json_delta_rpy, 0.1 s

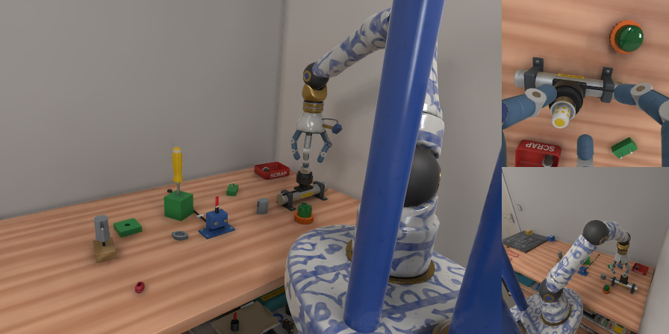R 525 -73 164, 1 -1 -100, 10 99 -1, 64, tips 0 -40 147, 35 20 147, -35 20 146. Base. Camera -394 461 506, 88 -33 -34, -34 -94 4

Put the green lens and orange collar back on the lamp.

{"arm": {"position": {"x": -8.5, "y": 4.4, "z": -5.7}, "rotation": {"roll": 0.0, "pitch": 0.2, "yaw": 4.1}}}
